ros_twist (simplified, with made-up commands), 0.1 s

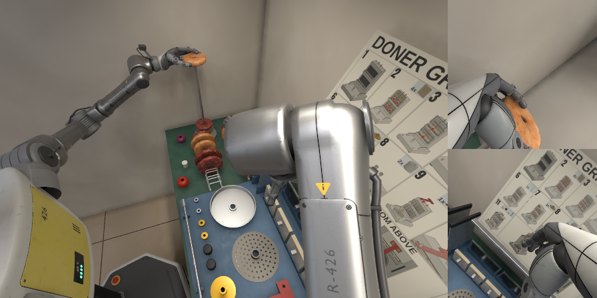R 620 -170 511, 0 0 -100, 100 0 0, 104, tips 9 -10 133, 25 112 135, 7 113 135, -11 113 131. L 682 543 473, 73 -68 -6, -68 -73 0, 80, tips 11 -2 134, 24 -84 135, 8 -111 135, -11 -93 131. Base. Camera 400 -318 899, 28 60 -75, 88 -46 -4

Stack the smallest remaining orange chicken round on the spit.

right_twist: {linear: {x: 0.000, y: 0.000, z: 0.000}, angular: {x: 0.00, y: 0.00, z: 0.00}}
right_gripper: {position: 0.104}
right_thumb: {thumb_x: 0.000, thumb_y: 0.000, thumb_z: 0.000}
right_index: {index_x: 0.000, index_y: 0.000, index_z: 0.000}
right_middle: {middle_x: 0.000, middle_y: 0.000, middle_z: 0.000}
right_ring: {ring_x: 0.000, ring_y: 0.000, ring_z: 0.000}
left_twist: {linear: {x: 0.001, y: -0.004, z: -0.184}, angular: {x: 0.08, y: 0.10, z: 0.00}}
left_gripper: {position: 0.064}
left_thumb: {thumb_x: 0.000, thumb_y: 0.000, thumb_z: 0.000}
left_index: {index_x: 0.000, index_y: 0.000, index_z: 0.000}
left_middle: {middle_x: 0.000, middle_y: 0.000, middle_z: 0.000}
left_ring: {ring_x: 0.000, ring_y: 0.000, ring_z: 0.000}
cmd_vel: {linear: {x: 0.000, y: 0.000}, angular: {z: 0.00}}
